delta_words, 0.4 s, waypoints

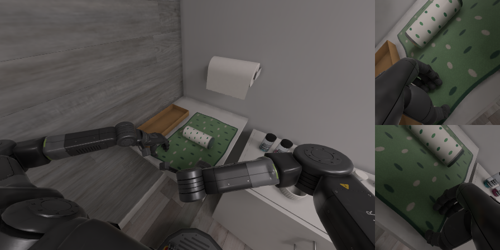R 39 522 235, 0 100 0, 47 0 88, 38, tips 15 20 124, 21 73 125, 4 73 125, -12 74 122, -27 76 109. L -140 522 371, 0 100 0, -73 0 -68, 38, tips 15 -20 124, 21 -73 126, 4 -73 125, -13 -74 122, -27 -76 109. Base. Head 22 40. Camera 1388, -1 68 74, 100 1 0

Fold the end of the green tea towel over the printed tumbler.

R down 3 near 1 close 1t500500500i500500500m500500500r500500500 L left 1 down 5 open 1t500500500i500500500m500500500r500500500l500500500 B500500500 E499500
